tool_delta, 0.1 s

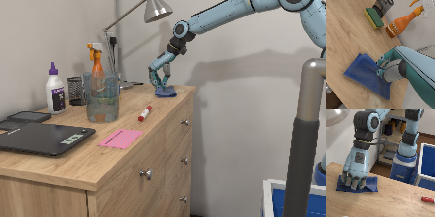R -6 247 1277, 11 97 21, -99 12 -4, 0, tips 21 56 145, 36 64 149, 5 62 148, -15 58 145, -32 61 130. Camera 1156, 0 26 97, 100 0 0

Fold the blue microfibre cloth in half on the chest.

R500500502496500501500t502530483i488480491m501490495r500500500l500500500
